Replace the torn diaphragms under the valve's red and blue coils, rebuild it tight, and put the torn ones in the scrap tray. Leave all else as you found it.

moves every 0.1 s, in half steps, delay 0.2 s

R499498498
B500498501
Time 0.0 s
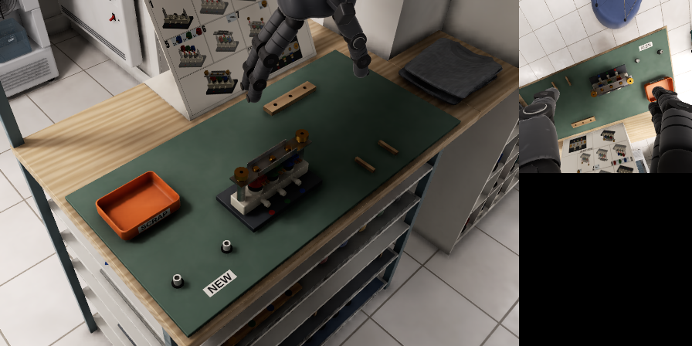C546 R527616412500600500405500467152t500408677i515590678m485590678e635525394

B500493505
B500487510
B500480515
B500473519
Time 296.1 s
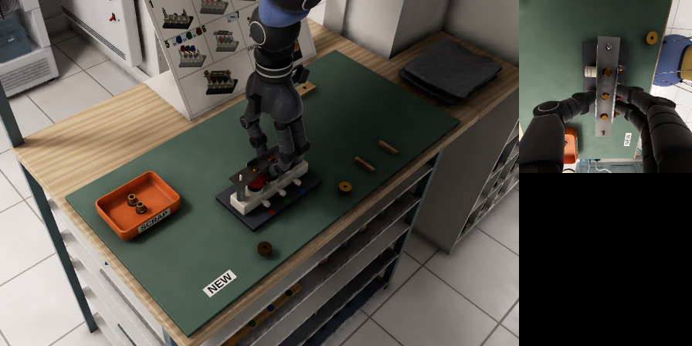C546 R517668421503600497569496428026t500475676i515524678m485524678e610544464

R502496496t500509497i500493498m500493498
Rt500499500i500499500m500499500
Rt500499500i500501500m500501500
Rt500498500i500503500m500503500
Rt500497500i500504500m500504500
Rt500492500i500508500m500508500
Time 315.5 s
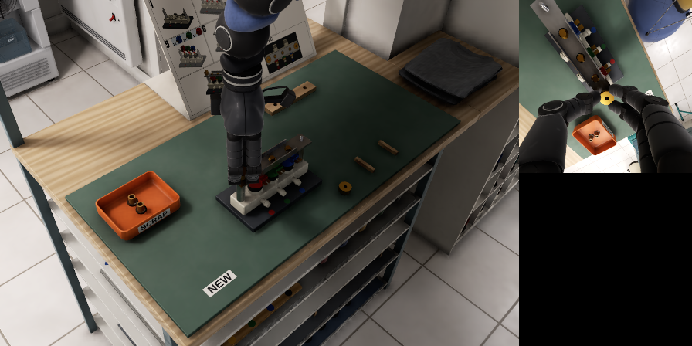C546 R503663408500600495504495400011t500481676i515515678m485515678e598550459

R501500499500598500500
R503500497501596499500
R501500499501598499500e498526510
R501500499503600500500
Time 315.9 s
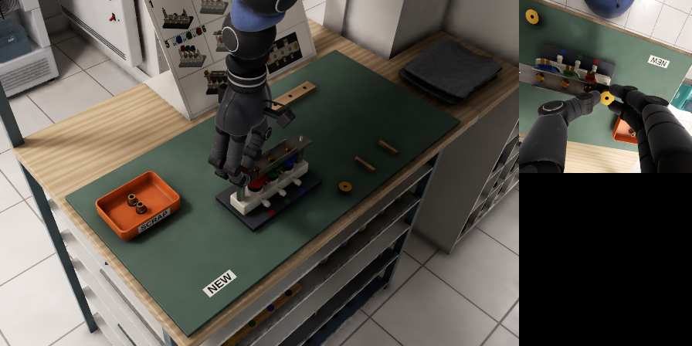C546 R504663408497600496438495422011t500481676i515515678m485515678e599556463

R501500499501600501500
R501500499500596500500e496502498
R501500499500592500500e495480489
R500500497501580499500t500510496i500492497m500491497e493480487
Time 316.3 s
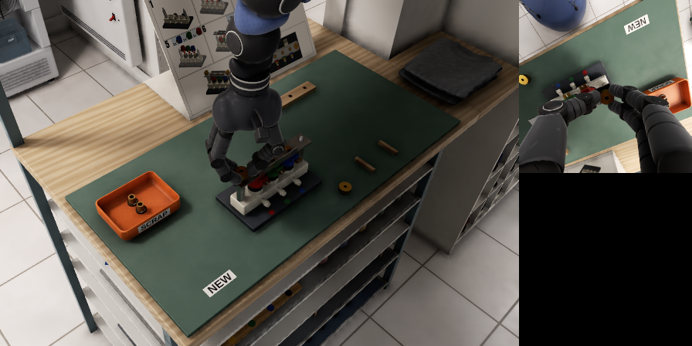C546 R504663407495600499404495474011t500481676i515515678m485515678e599561465

R500500497501558499500t500502500i500499500m500498500e496478487
R501500499500534500500t500499500i500501500m500501500e499474487
Rt500498500i500503500m500503500
Rt500497500i500504500m500504500
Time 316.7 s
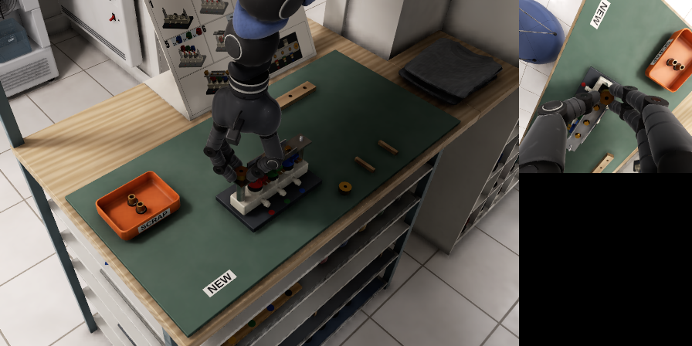C546 R504663407496600501406496533013t500480676i515515678m485516678e598556462

Rt500494500i500507500m500508500
Ri500507500
Rt500498500i500506500
R500494497i500502500
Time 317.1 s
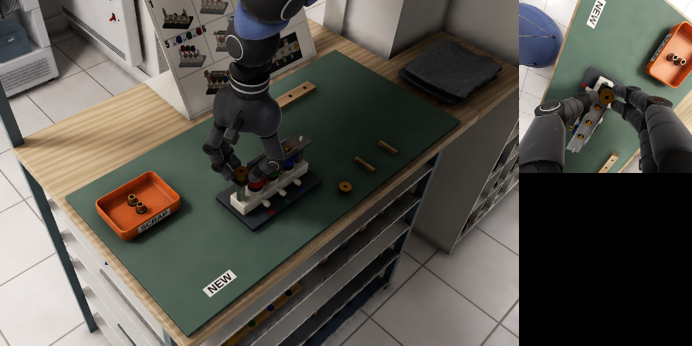C546 R504664408496600501407496536021t500477676i515520678m485520678e599554461

R500486497503496500500e500482492
R500482497503482500500e503458483
R500484497500452500500e508454482
R500492497499426499500e510468490
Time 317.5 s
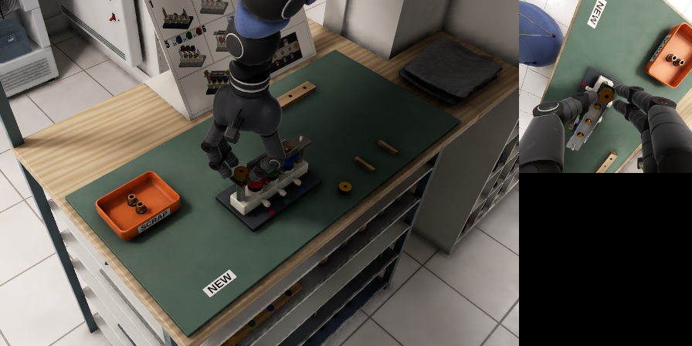C546 R504663408496600501406496535028t500474676i515525678m485525678e599552461

R500496500500410500500t500499500e509480495
R499498501500404500500
R499496501500408500500e504480493
R499498499500412500500
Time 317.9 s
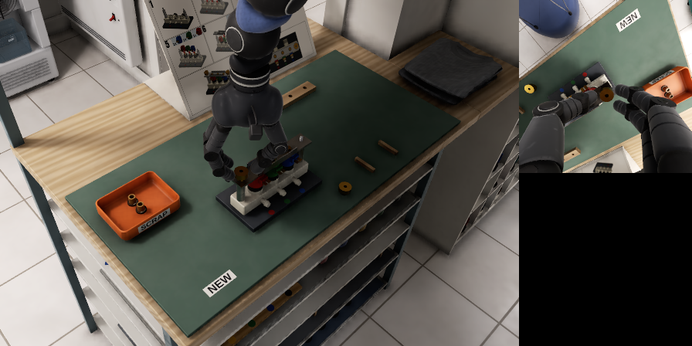C546 R504661408496600500401496488028t500474676i515525678m485525678e600544457

R499496499500412500500e500496497
R499498499500406500500
R499498499500404500500e495482486
R497496497500402500500
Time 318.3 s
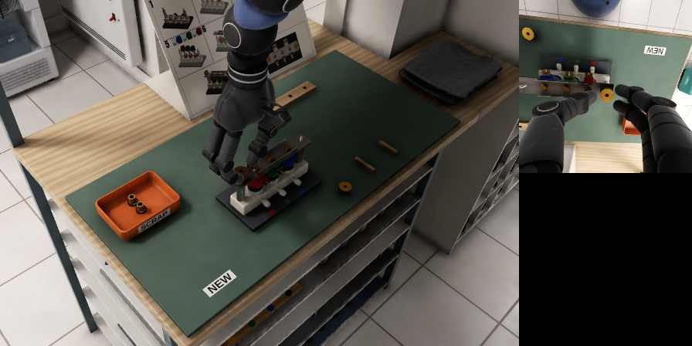C546 R504661408497600497436496423029t500474676i515525678m485525678e601540456

R499498496500400500500e490470471
R497498497500400500500
R497496497500400500500e486468464
R497496497500400500500
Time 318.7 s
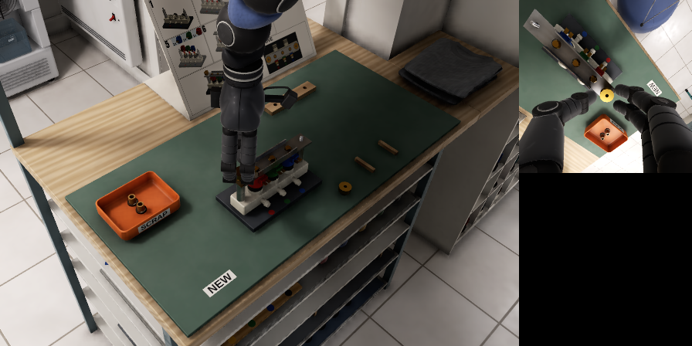C546 R503661408500600496494496400029t500474676i515525678m485525678e600535451

R499498496500398500500e484464457
R499498496500396500500
R499496496500394500500
R499496496500396500500e486466453
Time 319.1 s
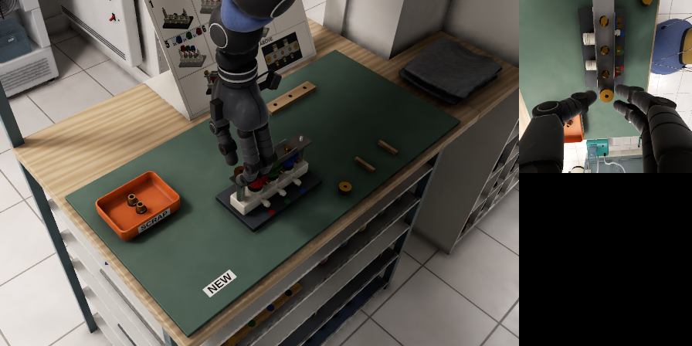C546 R503661408503600497569495428029t500474676i515525678m485525678e597527443

R499498493501394501500
R499496493501392501500e489462447
R500496494500392500500
R502498496500390500500e492466447
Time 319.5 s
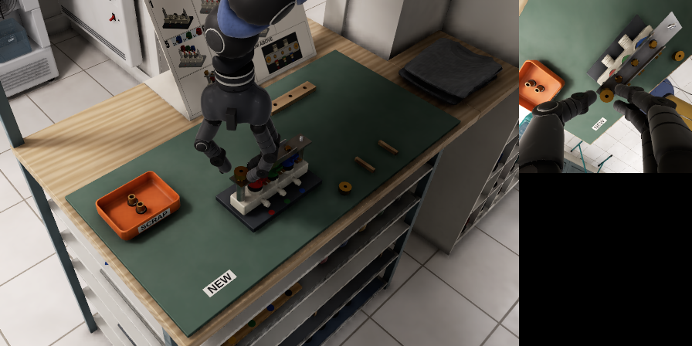C546 R503661408505600500600495498029t500474676i515525678m485525678e594519432

R502498496500390500500
R503496494500390500500
R503496494500390500500e496470452
R503498497499392501500
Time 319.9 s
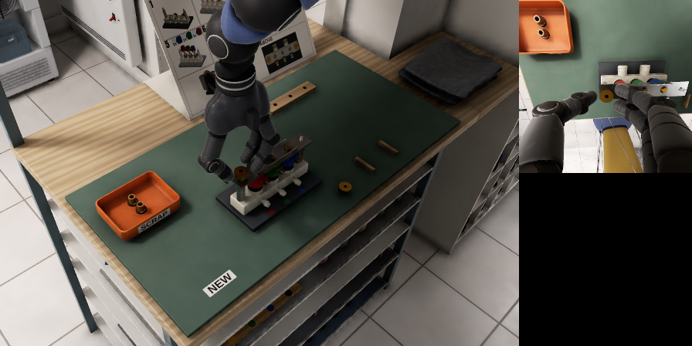C546 R503661407504600504571495570029t500474676i515525678m485525678e593511421

R503498497499394501500e497474453
R503498497500394500500
R503496497500400500500e501490480
R503498497500410500500e510512537
